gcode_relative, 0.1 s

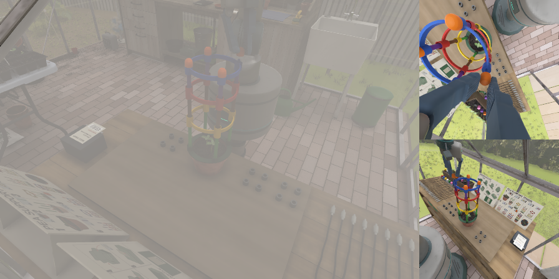R 332 202 1286, 11 23 -97, -85 53 4, 19. Base. Camera 885 570 1533, -57 -49 -66, -68 73 4

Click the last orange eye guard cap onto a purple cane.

G91 G1 X-0.3 Y-1.0 Z-5.0 A0.0 B0.0 C0.0 S0.0
